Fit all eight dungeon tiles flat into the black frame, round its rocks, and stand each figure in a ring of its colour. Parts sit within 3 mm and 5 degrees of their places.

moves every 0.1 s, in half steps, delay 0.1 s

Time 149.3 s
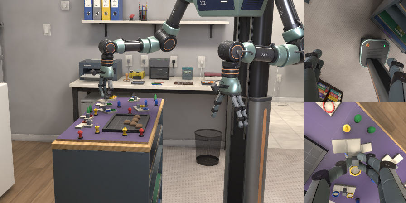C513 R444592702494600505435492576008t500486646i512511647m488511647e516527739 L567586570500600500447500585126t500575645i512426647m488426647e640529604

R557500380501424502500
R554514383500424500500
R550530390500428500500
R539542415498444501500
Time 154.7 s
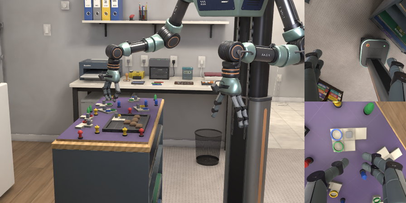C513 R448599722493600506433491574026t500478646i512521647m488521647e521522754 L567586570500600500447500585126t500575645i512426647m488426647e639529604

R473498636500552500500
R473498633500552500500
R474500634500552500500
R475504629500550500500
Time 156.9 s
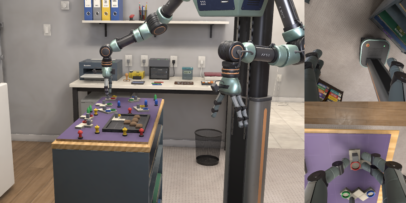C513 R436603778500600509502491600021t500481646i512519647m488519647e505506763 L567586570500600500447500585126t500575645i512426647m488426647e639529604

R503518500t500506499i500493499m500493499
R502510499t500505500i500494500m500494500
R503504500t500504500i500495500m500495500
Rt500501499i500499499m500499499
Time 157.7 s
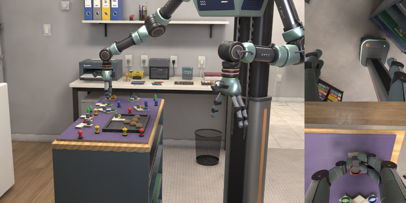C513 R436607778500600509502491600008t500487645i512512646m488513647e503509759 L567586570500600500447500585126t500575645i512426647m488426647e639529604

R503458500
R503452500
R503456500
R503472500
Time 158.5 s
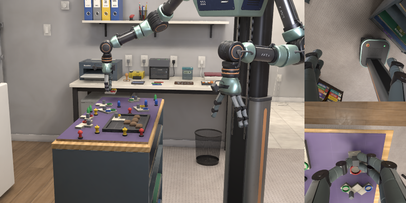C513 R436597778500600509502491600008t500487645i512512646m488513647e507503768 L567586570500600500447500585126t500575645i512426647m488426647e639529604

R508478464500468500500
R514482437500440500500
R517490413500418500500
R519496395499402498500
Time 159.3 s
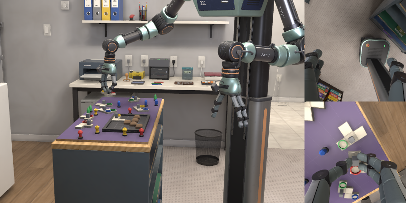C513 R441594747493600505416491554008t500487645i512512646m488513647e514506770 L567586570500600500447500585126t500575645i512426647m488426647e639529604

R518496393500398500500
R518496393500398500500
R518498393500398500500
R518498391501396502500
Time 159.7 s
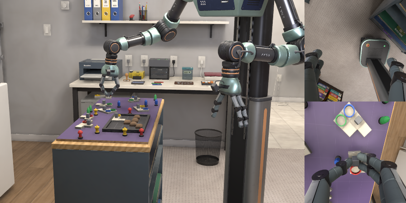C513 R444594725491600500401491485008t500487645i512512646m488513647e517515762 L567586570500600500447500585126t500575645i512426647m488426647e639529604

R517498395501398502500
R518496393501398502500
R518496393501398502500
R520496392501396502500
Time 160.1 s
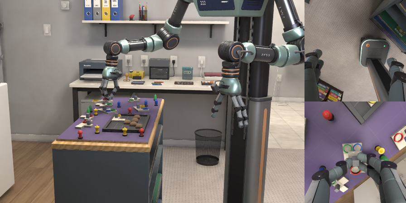C513 R447594703493600495435491424008t500487645i512512646m488513647e520525748 L567586570500600500447500585126t500575645i512426647m488426647e639529604

R518498393501398502500
R518498393500398503500
R518498396500398503500
R518498393500396503500
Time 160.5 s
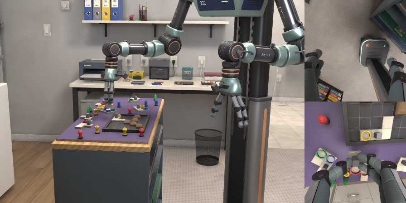C513 R451594681497600491502491400008t500487645i512512646m488513647e521531729 L567586570500600500447500585126t500575645i512426647m488426647e639529604

R517498395498398501500
R515498396498398501500
R517496395500398503500
R518496396500400503500
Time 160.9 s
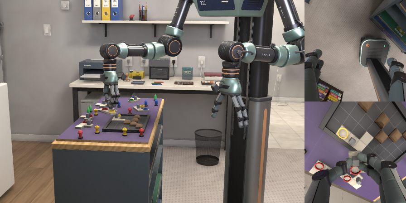C513 R454594659503600490568491427008t500487645i512512646m488513647e521532708 L567586570500600500447500585126t500575645i512426647m488426647e640529604

R518498399498402501500
R514506413498414501500
R510518435498436501500
R506530468498466501500
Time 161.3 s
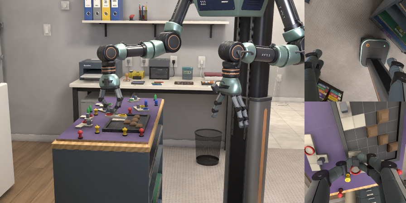C513 R457595639507600494598492482008t500487645i512512646m488513647e518527690 L567586570500600500447500585126t500575645i512426647m488426647e640529604

R504536489
R503526503500498500500
hold
R500498503
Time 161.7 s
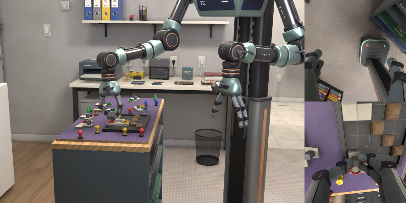C513 R457601637508600494599492492008t500487645i512512646m488513647e516525686 L567586570500600500447500585126t500575645i512426647m488426647e640529604

Ri500496499m500495498
R501500502
R498504504
R497512505502500499500
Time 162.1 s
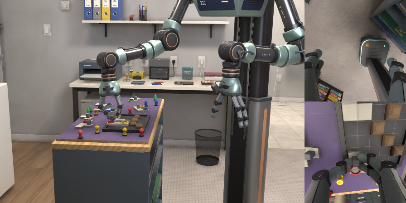C513 R457601636508600494599492492008t500487645i512512647m488512647e516525686 L567586570500600500447500585126t500575645i512426647m488426647e640529604

R497514505
R500512503
R500510500
R499508498
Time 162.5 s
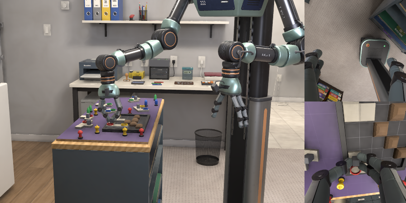C513 R457604637508600495599491492008t500487645i512512647m488512647e514524686 L567586570500600500447500585126t500575645i512426647m488426647e640529604

R499506498
R500506500
hold
hold
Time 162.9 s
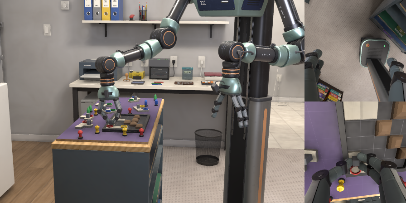C513 R456606636508600495599491492008t500487645i512512647m488513647e512522685 L567586570500600500447500585126t500575645i512426647m488426647e640529604

Rt500504498i500497499m500496498
Rt500501500i500499500m500499500
Rt500499500i500501500m500501500
Rt500498500i500502500m500502500
Rt500497500i500503500m500503500
Rt500496500i500505500m500504500
Rt500493500i500508500m500506500
Ri500506500
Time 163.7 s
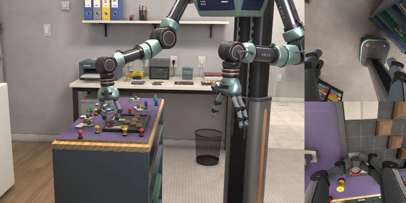C513 R456606636508600495599491492015t500484645i512515647m488516647e512522685 L567586570500600500447500585126t500575645i512426647m488426647e640529604

hold
hold
R503496503
R503492503
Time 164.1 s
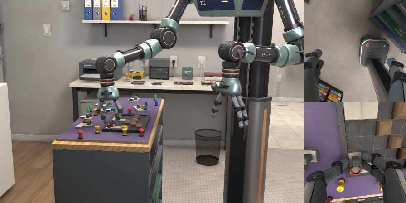C513 R456606636508600495599491492026t500478645i512521647m488521647e512522685 L567586570500600500447500585126t500575645i512426647m488426647e640529604

R503486503
R502472506500498500500
R506462516
R514466546501494502500
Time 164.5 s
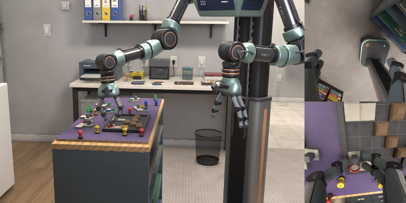C513 R456602637508600495599492493026t500478645i512521647m488521647e514523686 L567586570500600500447500585126t500575645i512426647m488426647e640529604

R523482581501488502500
R534494611502484499500
R537498627502482499500
R538500634503480500500
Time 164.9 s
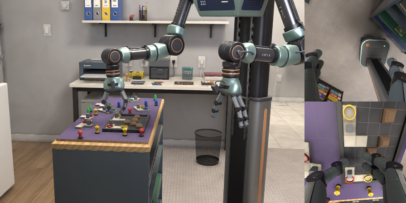C513 R462599654508600496600492501026t500478645i512521647m488521647e522530697 L567586570500600500447500585126t500575645i512426647m488426647e640529604

R541500637503480500500
R541500634502480499500
R540498633502482499500
R539500636503480500500
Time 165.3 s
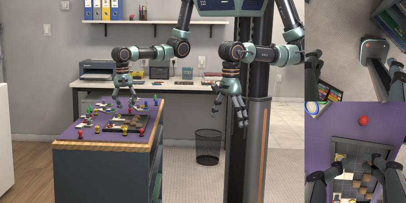C513 R470599682508600499599492515026t500478645i512521647m488521647e532535721 L567586570500600500447500585126t500575645i512426647m488426647e640529604

R540500633503480500500
R540504633503482500500
R539508626503482500500
R531510595502486499500
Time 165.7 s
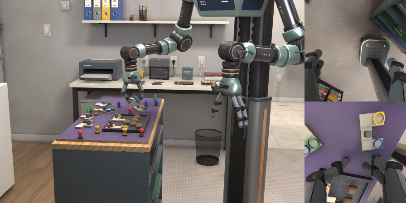C513 R478599709508600502596492528026t500478645i512521647m488521647e537528750 L567586570500600500447500585126t500575645i512426647m488426647e639529604

R520508562500492500500
R509504529500496500500
hold
hold
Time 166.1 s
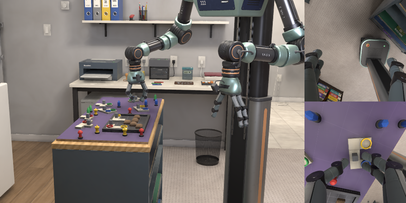C513 R481601721508600502594492534026t500478645i512521647m488521647e537519764 L567586570500600500447500585126t500575645i512426647m488426647e639529604

hold
hold
R501500502
R501508502t500504500i500495500m500495500
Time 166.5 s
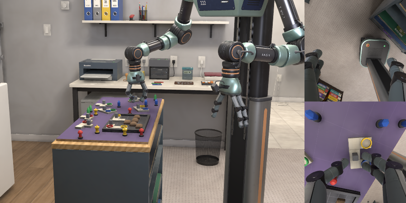C513 R481601720508600503594491533026t500478645i512521647m488521647e537519764 L567586570500600500447500585126t500575645i512426647m488426647e639529604

R504520499
R503526497501500502500t500504500i500495500m500495500
R503524500t500504500i500494500m500495500
R503516500t500504500i500495500m500495500
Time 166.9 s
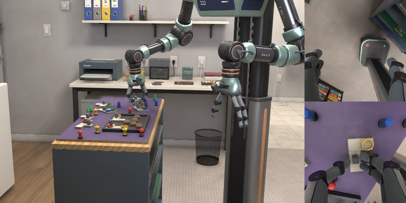C513 R481605720508600503594492533017t500482645i512516647m488516647e539521762 L567586570500600500447500585126t500575645i512426647m488426647e639529604

R501508502t500504500i500494500m500495500
Rt500504501i500494500m500494500
Rt500499501i500494500m500499500
R502496499t500502499i500498499m500497499
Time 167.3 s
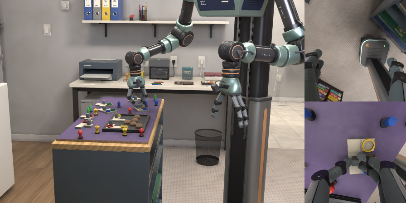C513 R481607720508600503594492533009t500485646i512511647m488512648e539522760 L567586570500600500447500585126t500575645i512426647m488426647e639529604

R502490499t500505498i500497498m500495498
R500480500i500499498m500496498
R501466502i500497499
R501456502
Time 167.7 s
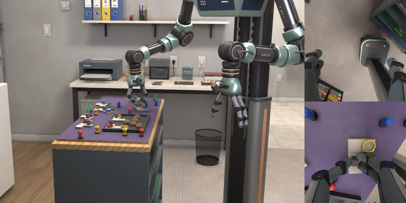C513 R481604720507600503594492533008t500486646i512510647m488512647e539521761 L567586570500600500447500585126t500575645i512426647m488426647e639529604

R503454500m500495498
R503464500m500495499
R503482500
Rt500505498
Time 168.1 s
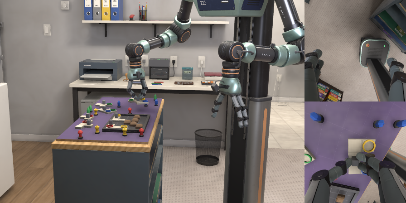C513 R482597720507600503594492533008t500486646i512510647m488512647e537517767 L567586570500600500447500585126t500575645i512426647m488426647e639529604

hold
Rm500495498
hold
hold
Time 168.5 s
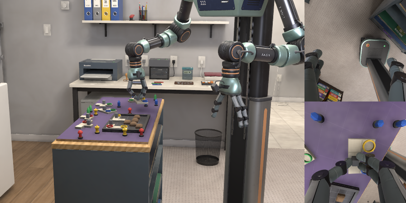C513 R482596720508600503594492533008t500486646i512510647m488512647e536516767 L567586570500600500447500585126t500575645i512426647m488426647e639529604

R500498503
hold
hold
Rt500506498i500497499
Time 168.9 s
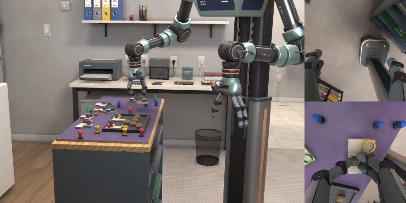C513 R481596721508600503594492533008t500486646i512510647m488512647e536516767 L567586570500600500447500585126t500575645i512426647m488426647e639529604

Rm500494498
R503496497500504500500
R504488489500514500500
R503480476499532498500
R501484456499558498500
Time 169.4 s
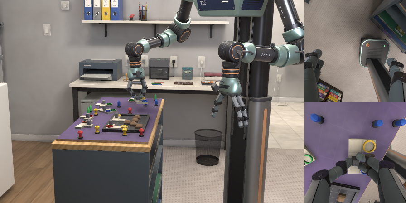C513 R482596720508600503595492530007t500486645i512509647m488512647e536516767 L567586570500600500447500585126t500575645i512426647m488426647e639529604

R502492439500580497500
R503498428500594497500
R505498427499600498500
R506498425498602501500
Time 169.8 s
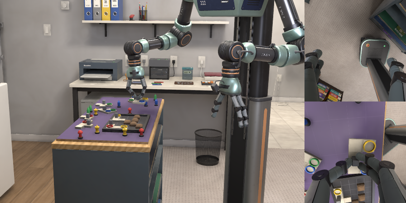C513 R482594709510600498597490479007t500486645i512509647m488512647e537523759 L567586570500600500447500585126t500575645i512426647m488426647e639529604

R506498425498602501500
R506498425497602500500
R505500427497602500500
R505508429497596500500
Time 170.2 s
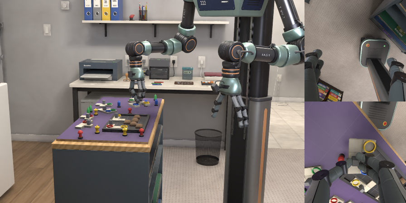C513 R483594693505599491560490420007t500486645i512509647m488512647e543530745 L567586570500600500447500585126t500575645i512426647m488426647e639529604

R504520438498584501500
R504532459498558501500
R504536478498532501500
R503526495500512500500
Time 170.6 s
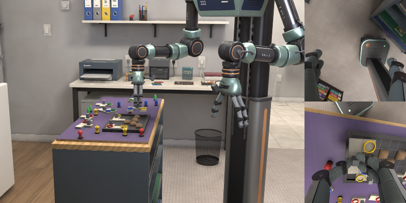C513 R483598680499599489506489401007t500487645i512509647m488512647e549534731 L567586570500600500447500585126t500575645i512426647m488426647e639529604

R503510500500504500500
hold
R501498502
hold
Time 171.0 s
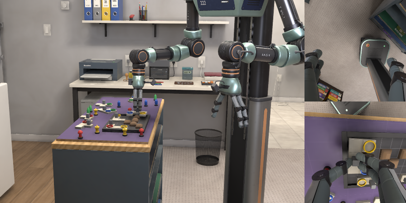C513 R483601679498599489500489401007t500487645i512509647m488512647e550534729 L567586570500600500447500585126t500575645i512426647m488426647e639529604

R500500503500496500500
R501502504500492500500
R501502504
R503504503
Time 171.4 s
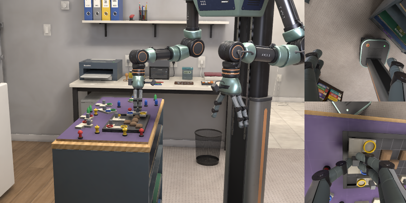C513 R483602679499599489504489401007t500487645i512509647m488512647e550534729 L567586570500600500447500585126t500575645i512426647m488426647e639529604

R501508502
R501510502
R501510502
R504508502
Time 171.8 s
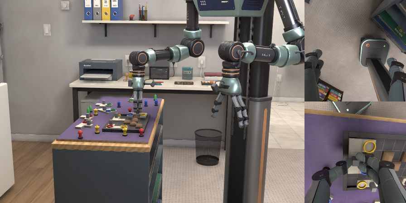C513 R483604680499599489504489401007t500487645i512509647m488512647e550534729 L567586570500600500447500585126t500575645i512426647m488426647e639529604

R504506502
R503506503
hold
hold
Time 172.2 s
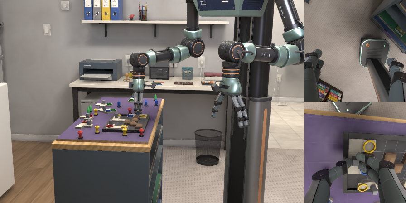C513 R483605680499599489504489401007t500487645i512509647m488512647e550534729 L567586570500600500447500585126t500575645i512426647m488426647e639529604

hold
Rt500503499i500499500m500497499
Rt500501500i500499500m500499500
Rt500498500i500502500m500502500
Rt500497500i500503500m500503500
Rt500496500i500505500m500504500
R500498500t500492500i500511500m500508500
Rt500494500m500507499
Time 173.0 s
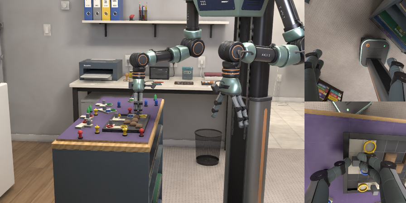C513 R483605680499599489504489401014t500483646i512513647m488516648e550534729 L567586570500600500447500585126t500575645i512426647m488426647e639529604

hold
Rm500502499
hold
R501496502
R501490502
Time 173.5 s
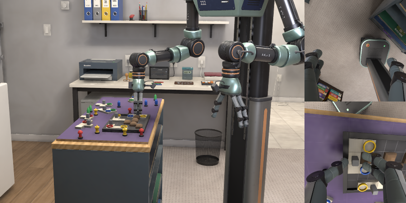C513 R483605680499599489504489401027t500478646i512521647m488521647e550535729 L567586570500600500447500585126t500575645i512426647m488426647e639529604

R501480504
R498466507
R484464524500502500500
R464476547500504500500
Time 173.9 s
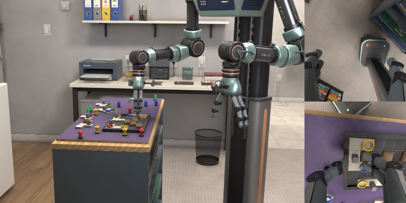C513 R483601680499599489504489401027t500478646i512521647m488521647e550534730 L567586570500600500447500585126t500575645i512426647m488426647e639529604

R444490573500506500500
R432498589502508499500
R426500600502508499500
R424498601500508500500
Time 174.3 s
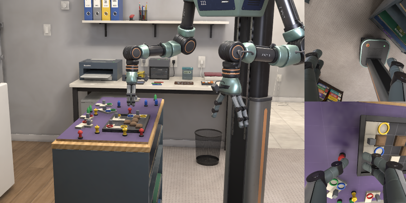C513 R473599693499599489500489401027t500478646i512521647m488521647e539530744 L567586570500600500447500585126t500575645i512426647m488426647e639529604

R424498599500510500500
R424498601502510499500
R426498600502508499500
R427498599501508502500
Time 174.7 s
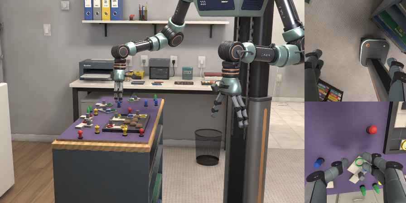C513 R457599714499599490493490401027t500478646i512521647m488521647e524520758 L567586570500600500447500585126t500575645i512426647m488426647e639529604

R427500599501508502500
R429506595503508500500
R440508580502508499500
R458508558
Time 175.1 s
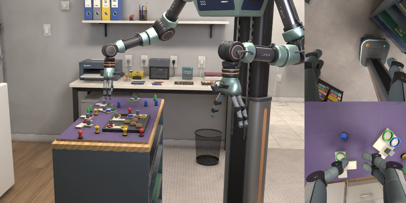C513 R442599734499600491487491401027t500478646i512521647m488521647e514513761 L567586570500600500447500585126t500575645i512426647m488426647e639529604

R477506534501502502500
hold
hold
R504498499
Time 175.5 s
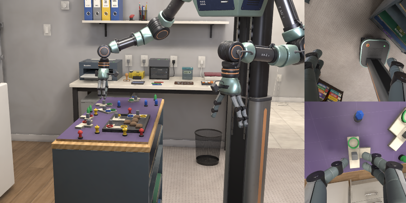C513 R435601743499600491485491402027t500478646i512521647m488521647e509512759 L567586570500600500447500585126t500575645i512426647m488426647e639529604

hold
R503506500t500506500i500494500m500495500
R503522500500502500500
R503530500t500506500i500494500m500495500
